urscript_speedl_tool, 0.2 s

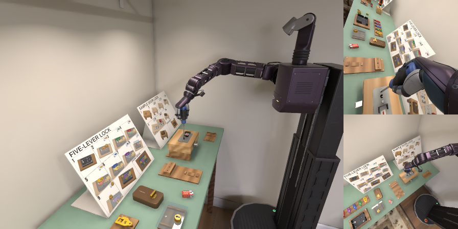R 57 413 996, 7 99 -8, -89 3 -45, 20, tips 12 20 105, 20 53 105, 6 53 105, -8 36 47, -18 35 43. Base. Camera 652, -1 37 93, 100 2 0

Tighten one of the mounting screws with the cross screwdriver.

speedl(in_tool([-0.001, 0.006, -0.002, 0.13, -0.04, -1.47]), a=5)
rq_move(239)
set_thumb([0.000, 0.000, 0.000])
set_index([0.000, 0.000, 0.000])
set_middle([0.000, 0.000, 0.000])
set_ring([0.000, 0.000, 0.000])
set_little([0.000, 0.000, 0.000])
set_base([0.000, 0.000, 0.00])
